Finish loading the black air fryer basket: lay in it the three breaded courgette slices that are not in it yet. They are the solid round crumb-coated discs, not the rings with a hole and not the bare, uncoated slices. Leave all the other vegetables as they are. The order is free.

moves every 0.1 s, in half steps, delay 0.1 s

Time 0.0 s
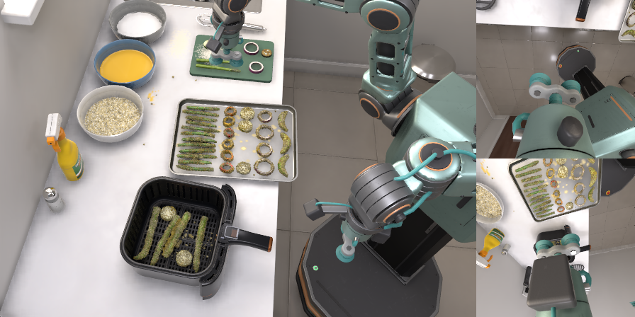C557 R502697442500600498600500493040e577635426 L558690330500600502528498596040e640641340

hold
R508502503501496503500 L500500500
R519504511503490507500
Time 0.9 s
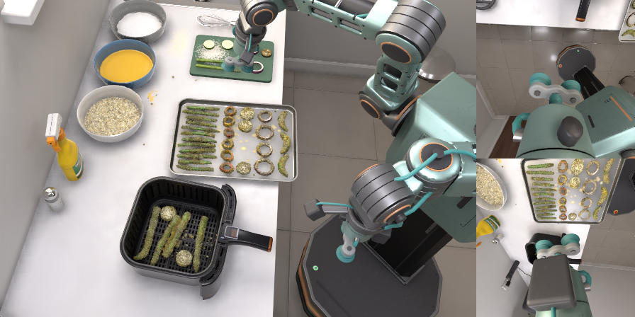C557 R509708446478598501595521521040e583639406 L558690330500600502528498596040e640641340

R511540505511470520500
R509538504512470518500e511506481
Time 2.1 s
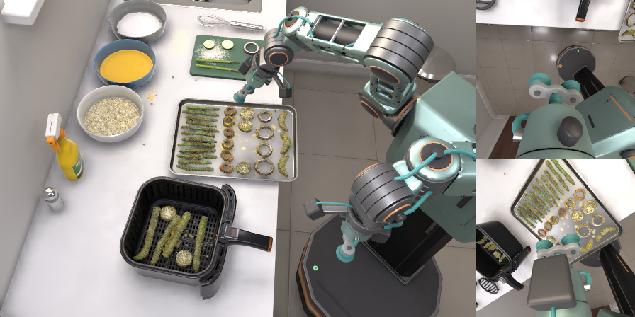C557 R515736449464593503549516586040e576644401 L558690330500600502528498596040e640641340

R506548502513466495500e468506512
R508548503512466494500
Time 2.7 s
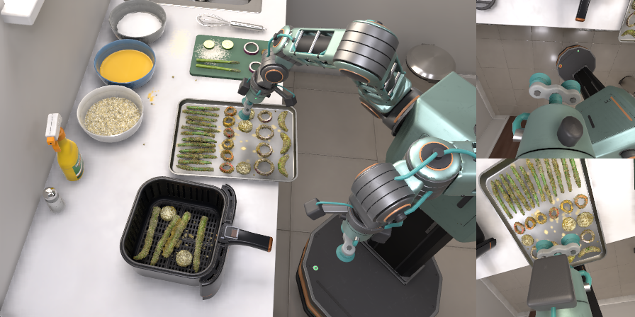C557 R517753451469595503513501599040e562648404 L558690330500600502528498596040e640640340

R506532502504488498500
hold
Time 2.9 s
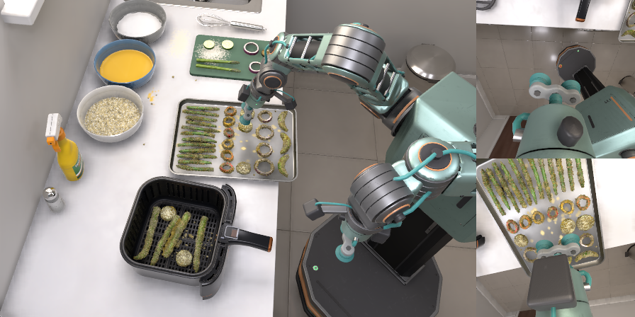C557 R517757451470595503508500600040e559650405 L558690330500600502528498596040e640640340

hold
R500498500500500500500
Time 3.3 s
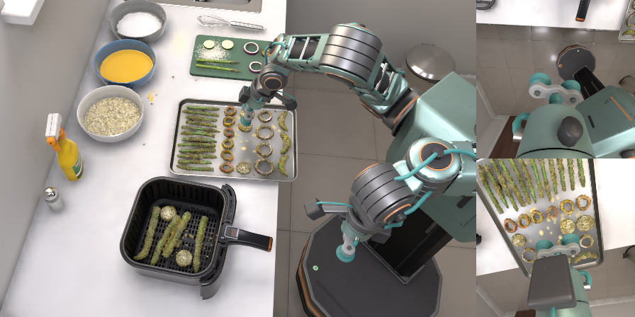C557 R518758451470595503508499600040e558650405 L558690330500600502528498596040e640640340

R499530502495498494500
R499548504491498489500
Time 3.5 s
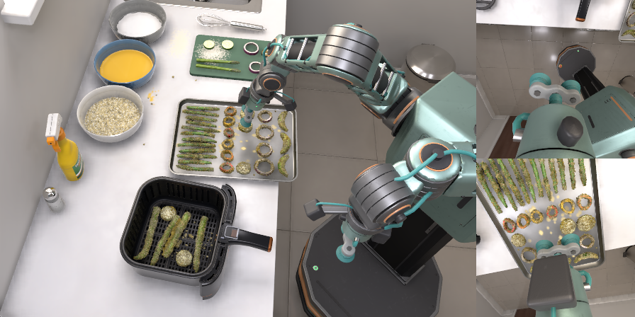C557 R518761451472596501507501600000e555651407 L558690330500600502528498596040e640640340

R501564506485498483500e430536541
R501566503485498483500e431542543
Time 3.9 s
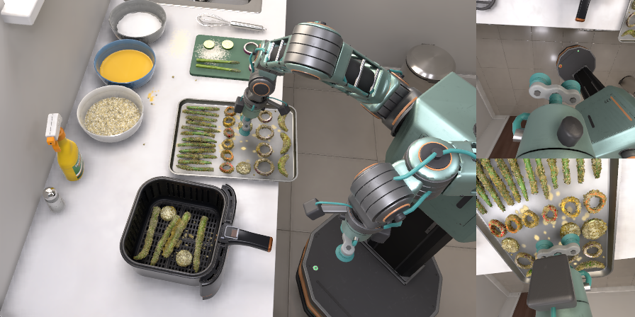C557 R517773452483598492507509599000e544658414 L558690330500600502528498596040e640641340

R503530499
R503516499
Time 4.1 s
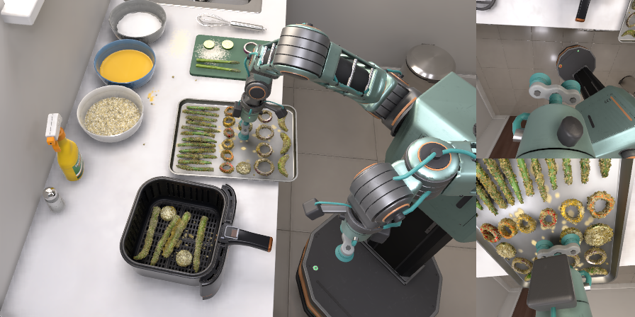C557 R518778452486599491507511599000e538662417 L558690330500600502528498596040e640641340

hold
R500502500
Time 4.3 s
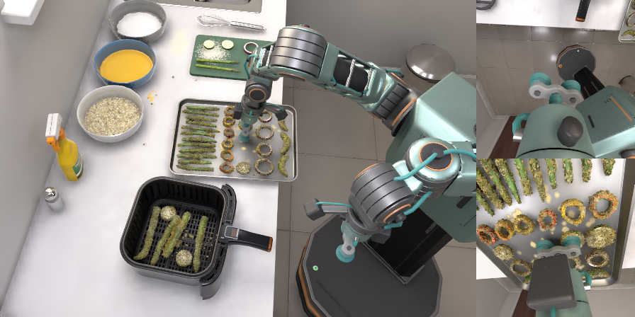C557 R518779452486599492508510599000e537663417 L558690330500600502528498596040e640641340

hold
hold
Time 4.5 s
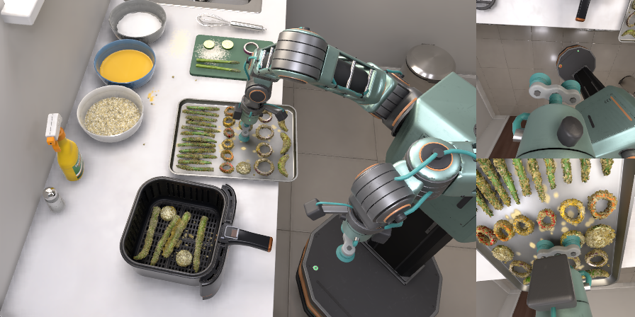C557 R518779452486599493508508599000e537663416 L558690330500600502528498596040e640641340

hold
R498480496493498503500
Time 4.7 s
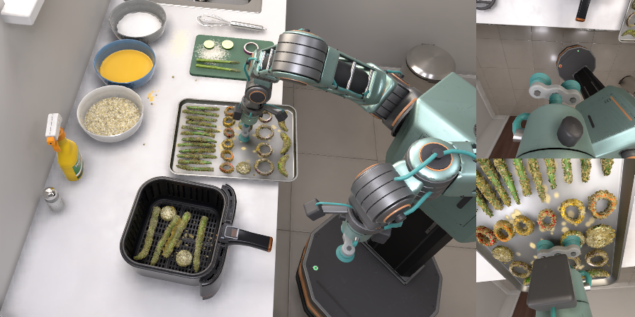C557 R518779452486599494508507599000e538663415 L558690330500600502528498596040e640641340

R495458489494498505500
R486440468495500511500
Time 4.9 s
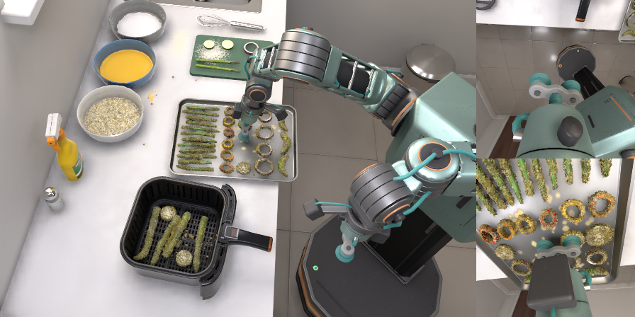C557 R517775451484598494507508599000e541660414 L558690330500600502528498596040e640641340

R475432448496500519500
R468434434497500525500
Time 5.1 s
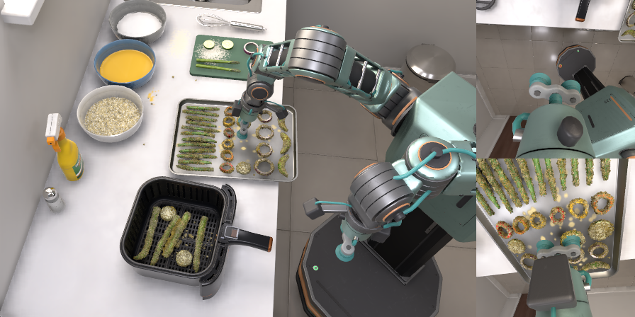C557 R515769447479598494507507599000e545658411 L558690330500600502528498596040e640641340

R463438428496500527500
R459442425495500525500e567486449
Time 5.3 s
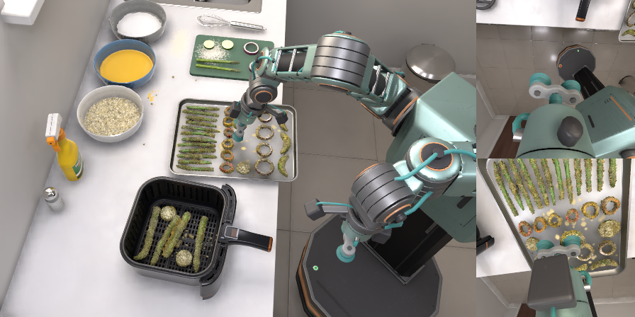C557 R510760437468595496507506600000e559653400 L558690330500600502528498596040e640641340

R459444423492498521500e561492455
R458452420488496514500e549492475
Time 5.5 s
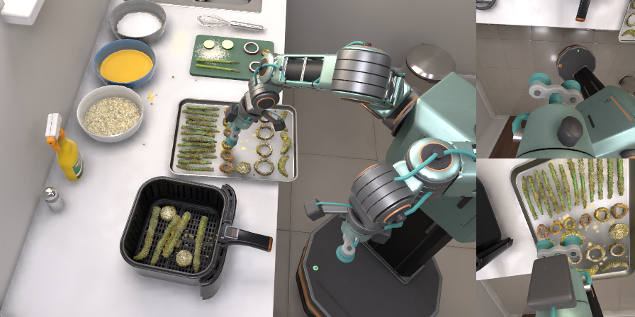C557 R506754429460592496507507600000e567653393 L558690330500600502528498596040e640640340

R456458416485496507500e535476510
R454464415485496504500e521464536
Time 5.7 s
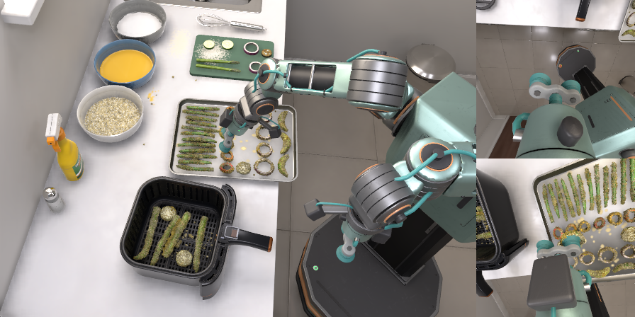C557 R501749419458590494506510599000e572652391 L558690330500600502528498596040e640641340

R453470414486496500500e507476529
R454476415489496492500e491490523
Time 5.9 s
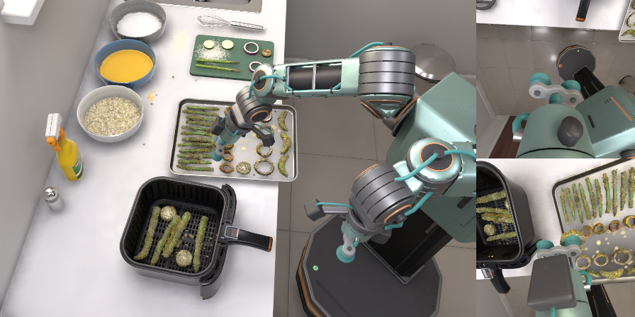C557 R496746410458590491506513599000e573649393 L558690330500600502528498596040e640641340

R452480411493496485500e477494526
R453486409495496482500e461504517
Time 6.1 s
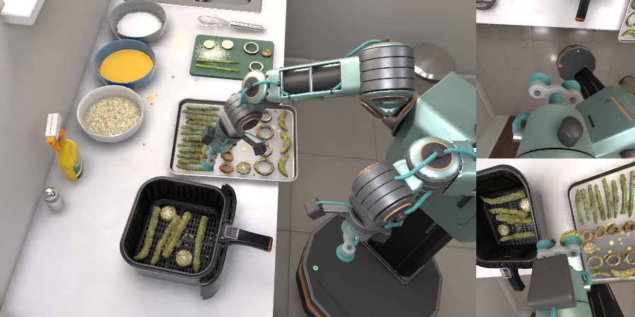C557 R492744402462592490506513599000e573649394 L558690330500600502528498596040e640641340

R452490408498496479500
R452494411498496479500
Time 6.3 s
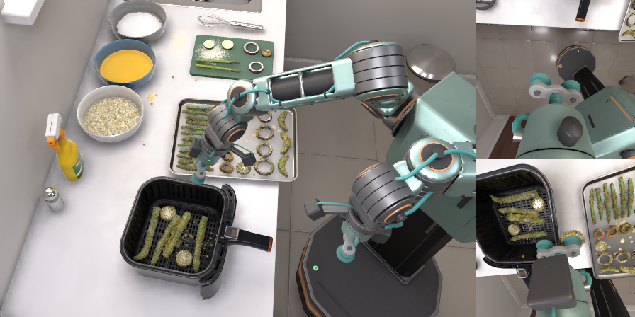C557 R485742389472596492507511599000e567651395 L558690330500600502528498596040e640640340

R455500418496498481500
R464500433495498487500
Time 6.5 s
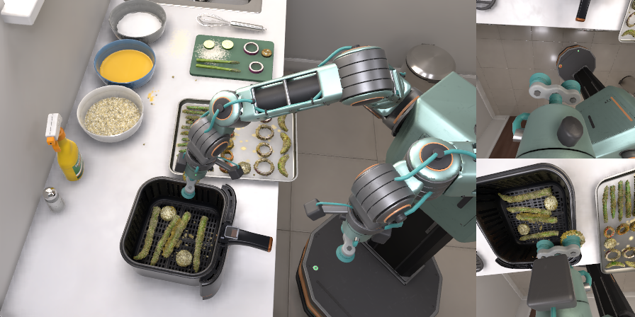C557 R480742380480598493507508599000e560655395 L558690330500600502528498596040e640640340

R476500454495498494500
R490498476494498498500
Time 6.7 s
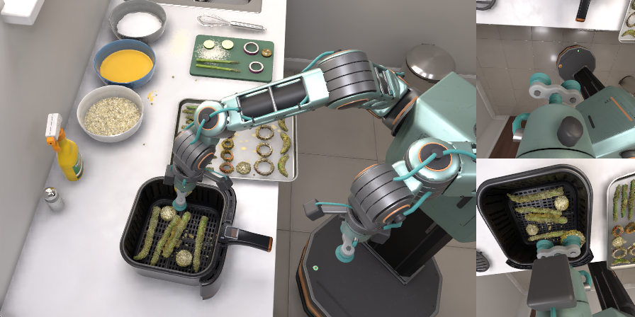C557 R477742374483598494508507599000e556658396 L558691330500600502528498596040e640640340

R497498493
R501500498490498500500
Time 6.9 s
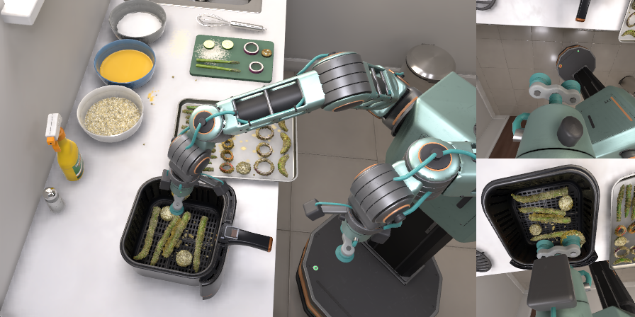C557 R477742374483598494507507599000e555658396 L558690330500600502528498596040e640640340

R500500500
R497500501490498500500
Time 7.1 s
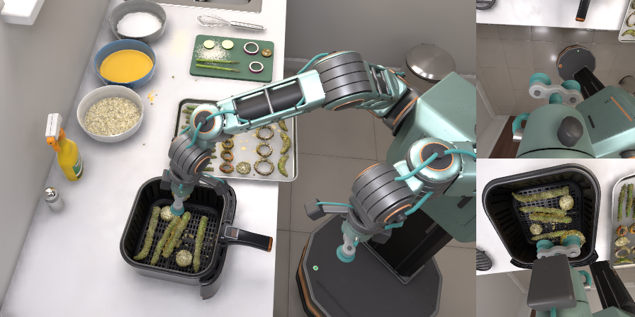C557 R477742373483598493507509599000e555658396 L558690330500600502528498596040e640640340

hold
hold
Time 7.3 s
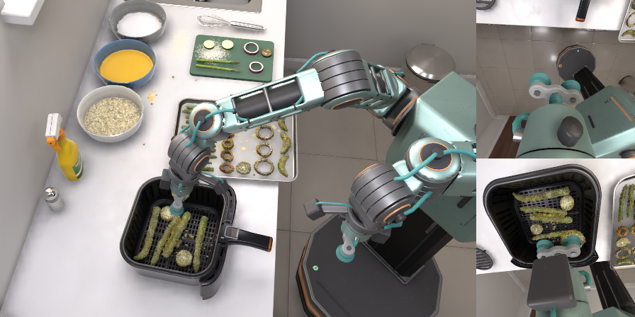C557 R477742373483598491507510599000e555658397 L558690330500600502528498596040e640640340

R509516501495498497500
R516534501497498491500
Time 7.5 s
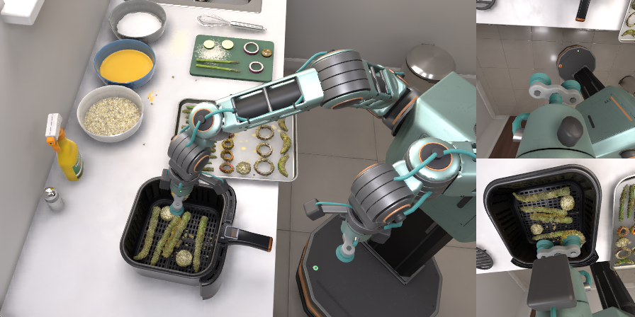C557 R477743374484598491507510599000e555658397 L558690330500600502528498596040e640640340

R522552503500500483500
R525564503502500477500
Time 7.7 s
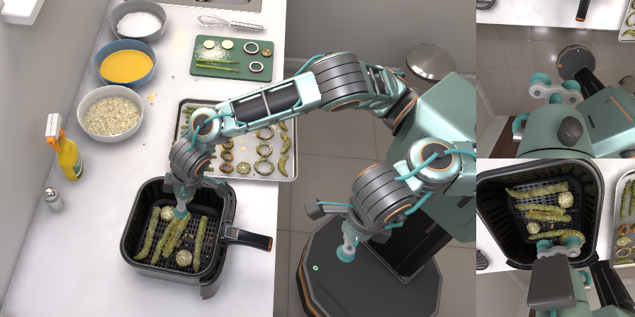C557 R480749374491599494507507599000e552661396 L558690330500600502528498596040e640640340

R528572502502498477500
R527572504498498482500
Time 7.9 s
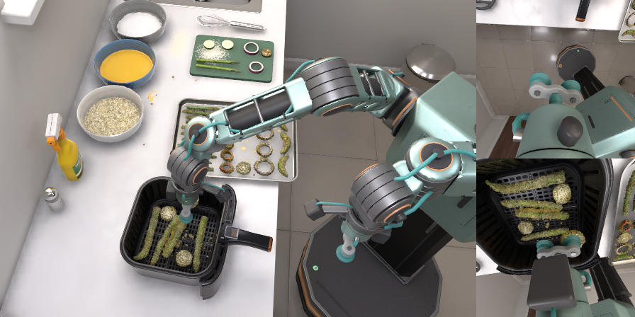C557 R483757374500600497507503600000e548665396 L558690330500600502528498596040e640640340

R522562503495500494500
R516550501489500505500
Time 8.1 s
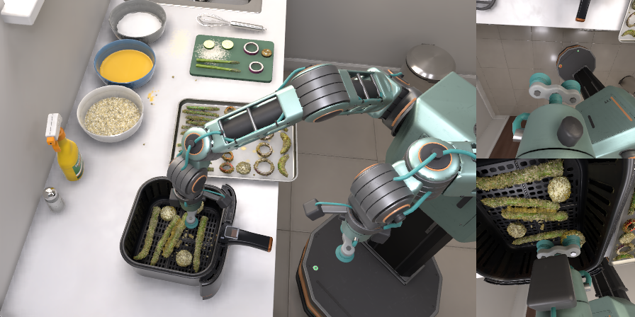C557 R486765375504600498507502600000e547668394 L558690330500600502528498596040e640640340

R509534501490500508500e506512480
R502522501491500506500e506510485
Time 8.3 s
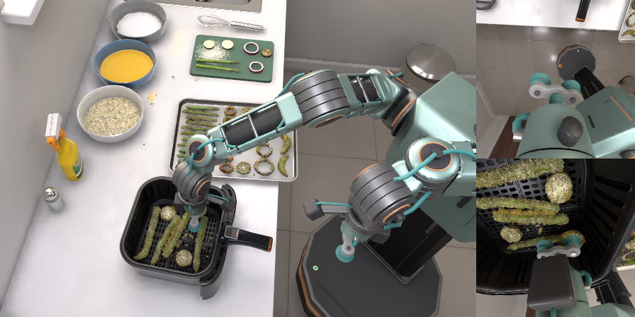C557 R487769375501600496507504600000e547669392 L558690330500600502528498596040e640640340

R500512500491500503500e500502500
Re498496506
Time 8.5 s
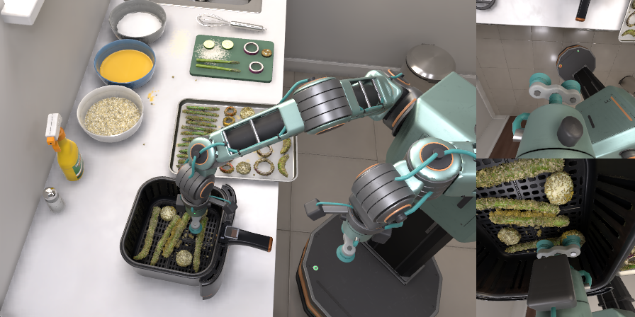C557 R487770375500600495507505600000e548670390 L558690330500600502528498596040e640641340

R499500502e497496508
Re497496508
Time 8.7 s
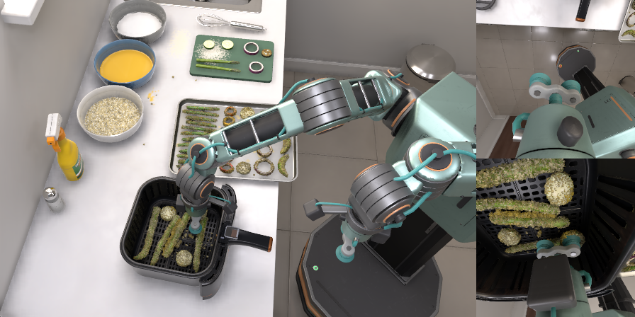C557 R487770375500600495507505600000e548670390 L558690330500600502528498596040e640640340

Re497496508
Re497496508
R500500500500500500530
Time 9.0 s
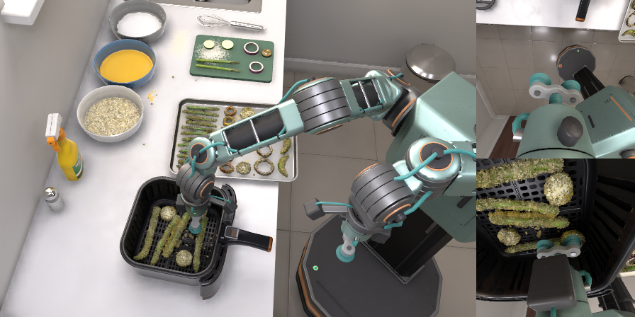C557 R487770375500600495507505600000e548670390 L558690330500600502528498596040e640641340

hold
hold
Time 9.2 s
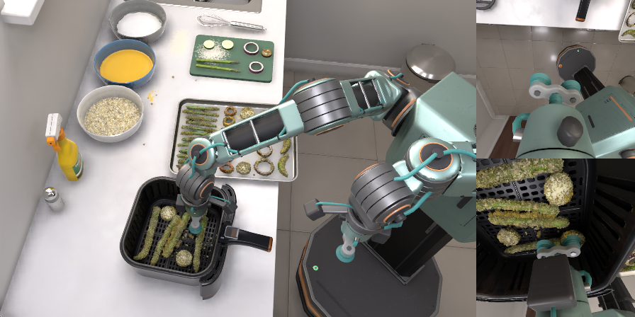C557 R487770375500600497507503600000e548671390 L558690330500600502528498596040e640641340

hold
hold
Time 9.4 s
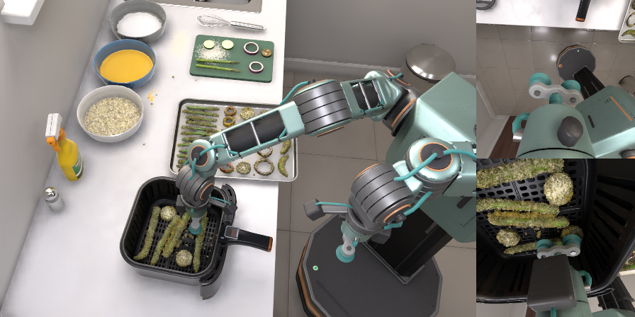C557 R487770375500600496507504600040e548671390 L558690330500600502528498596040e640641340

hold
hold
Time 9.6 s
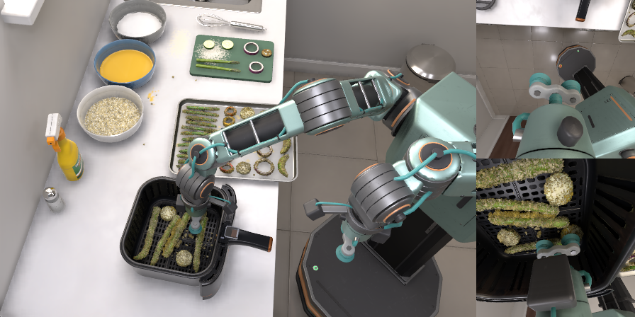C557 R487770375500600495507505600040e548670390 L558690330500600502528498596040e640641340

hold
R500480500
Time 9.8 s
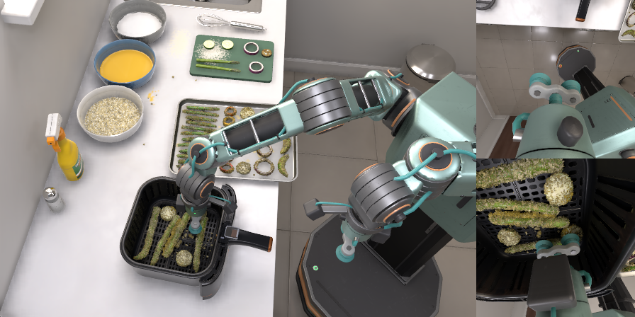C557 R487770375500600495507505600040e548670390 L558690330500600502528498596040e640641340

R500458500
R502434501500502500500
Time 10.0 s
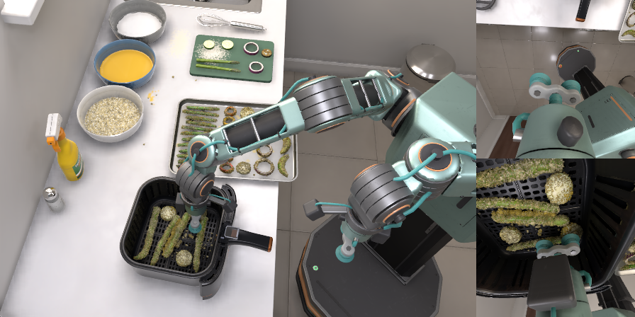C557 R487766375500600495507505600040e549668392 L558690330500600502528498596040e640641340

R505414506502502501500
R516412523502500504500
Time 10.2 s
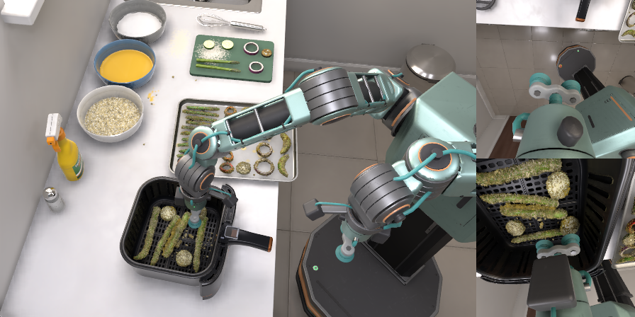C557 R487757375499600495508505600040e552662394 L558690330500600502528498596040e640641340

R526422543499500509500
R537450562496500519500
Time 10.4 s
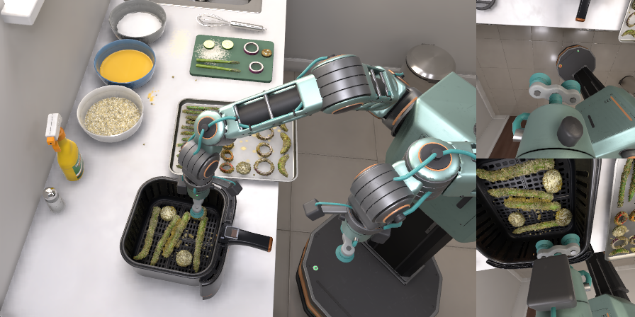C557 R490748380496600494508506600040e559656396 L558690330500600502528498596040e640641340

R544480574493500527500e582462484
R543496571493500531500e573470490
